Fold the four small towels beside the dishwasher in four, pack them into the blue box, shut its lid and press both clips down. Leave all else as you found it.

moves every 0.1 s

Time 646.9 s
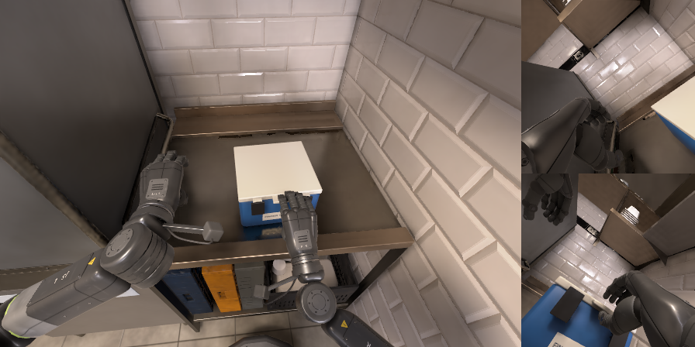C546 R515618334485539591494408539024t515530624i521569626m504569626r488569621l473571609e586629233 L457595337493573568508568427060t515491624i521416625m504416625r488415622l473413609e393607261 E494546

hold
hold
hold
R501498498t500497500i500502500m500502500r500503500l500502500
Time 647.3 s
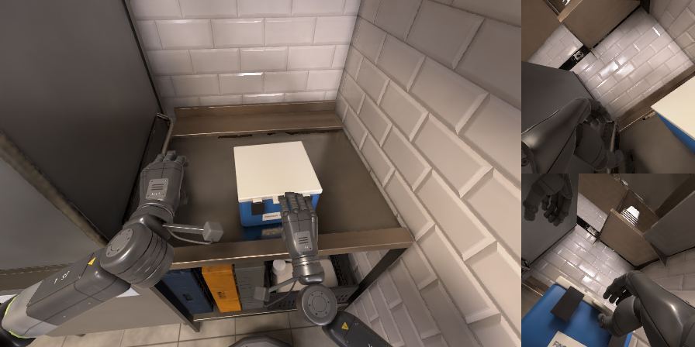C546 R515618334485539591494408539028t515526624i521569626m504569626r488569621l473571609e586629233 L457596337493573568508568427060t515491624i521416625m504416625r488415622l473413609e393607260 E494546

R502496494t500491500i500508500m500508500r500508500l500508500
R503496491t500486500i500513500m500513500r500513500l500510500
R503495490t500484500i500516500m500516500r500514501l500514500
R503494491t500488500r500511500
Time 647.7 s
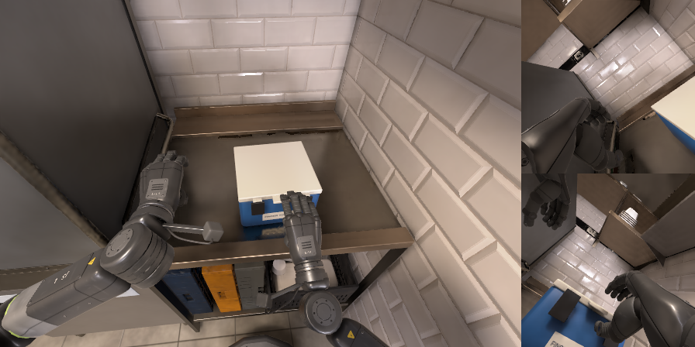C546 R517616330485539591494408539057t515511624i521583626m504583626r488583622l473585610e588628230 L457595337493573568508568427060t515491624i521416625m504416625r488415622l473413609e393607261 E494546

R503494491
R502493492l500502500
R500491492l500502500
R499490493
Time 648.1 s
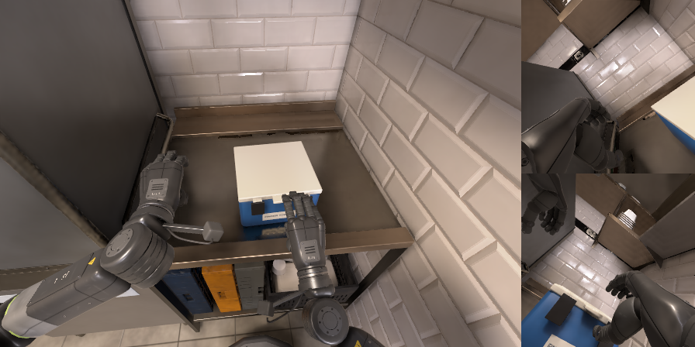C546 R517613326486539591494408539065t515507624i521587626m504587626r488587621l473589609e589627227 L457595337493573568508568427060t515491624i521416625m504416625r488415622l473413609e393607261 E494546

R499490493499500500500
R499490493
R499490493
R499490494
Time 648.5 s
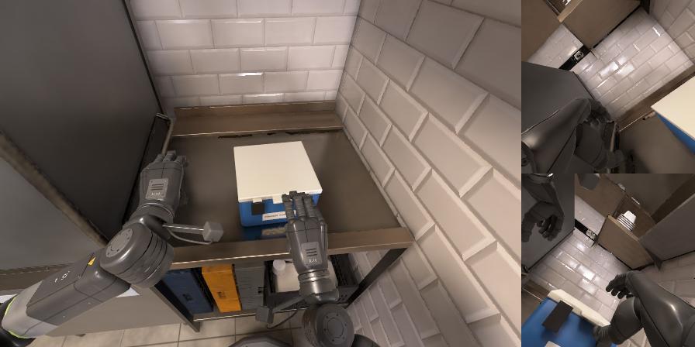C546 R517609323486540591494408540066t515506624i521587626m504587626r488587621l473589609e588627225 L457595337493573568508568427060t515491624i521416625m504416625r488415622l473413609e393607261 E494546

R499490494499500500500
R500492496
R500495498
hold
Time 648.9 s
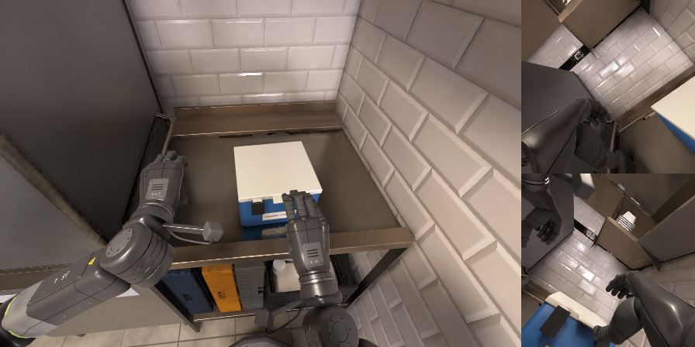C546 R516606321486541590494409540066t515506624i521587626m504587626r488587621l473589609e588627223 L457595337493573568508568427060t515491624i521416625m504416625r488415622l473413609e393607261 E494546

R500499500
hold
hold
hold
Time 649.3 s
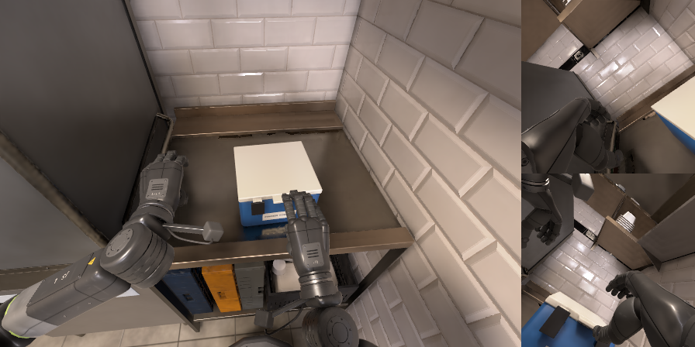C546 R516606321486541590494409540066t515506624i521587626m504587626r488587621l473589609e588627223 L457595337493573568508568427060t515491624i521416625m504416625r488415622l473413609e393607261 E494546

hold
hold
hold
hold
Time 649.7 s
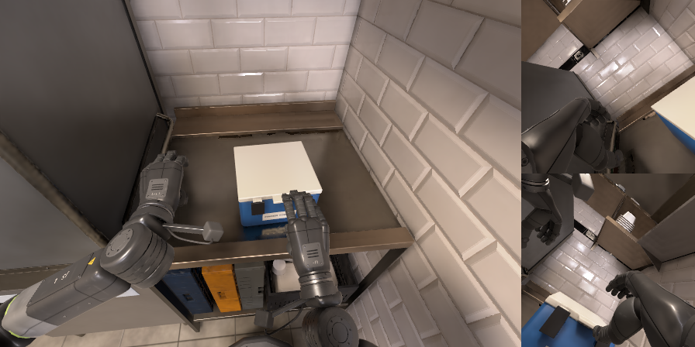C546 R516606321486541590494409540066t515506624i521587626m504587626r488587621l473589609e588627223 L457595337493573568508568427060t515491624i521416625m504416625r488415622l473413609e393607261 E494546

done
